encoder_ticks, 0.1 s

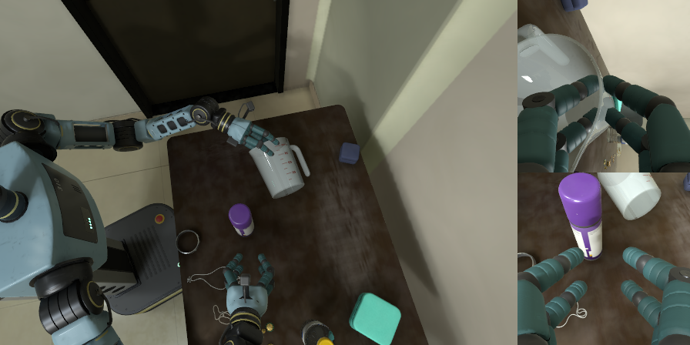R joints -2 72 32 108 -65 86 -131, 439 -340 184, 39 66 -64, 87 -50 1, 35, tips 19 -26 131, 19 25 131, -19 26 131, -19 -25 131. L joints 41 0 -24 81 -126 49 -42, 647 -76 118, 56 -80 -23, -1 -28 96, 0, tips 19 5 130, 19 -10 131, -19 -7 131, -19 8 131. Torso joints 517. Camera 455 -403 922, 14 32 -94, 88 -48 -3
2027,2864,2407,3282,1314,3028,562,35,19,-26,131,19,25,131,-19,26,131,-19,-25,131,2516,2046,1771,2971,617,2610,1570,0,19,5,130,19,-10,131,-19,-7,131,-19,8,131,517

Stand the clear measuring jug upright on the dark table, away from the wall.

2027,2864,2407,3282,1313,3029,562,35,19,-26,131,19,26,131,-19,26,131,-19,-25,131,2516,2047,1771,2971,617,2610,1570,0,19,-5,125,19,9,121,-19,11,121,-19,-11,121,517
